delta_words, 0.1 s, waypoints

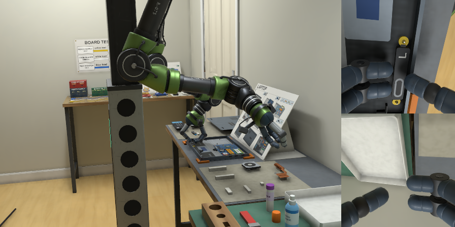R 337 354 1135, 55 82 -15, -10 25 96, 18, tips 0 -18 130, 12 17 131, -12 17 131. L 85 507 1735, -13 99 -5, -98 -14 -17, 11, tips 0 15 129, 12 -14 131, -12 -13 130. Base. Camera 1327, -1 20 98, 100 4 0

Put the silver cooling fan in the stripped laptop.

R left 1 tipaway 0t500500501i500500500m500500500 L up 2 tipaway 0 open 2t500501500i500498500m500499500 B500500500
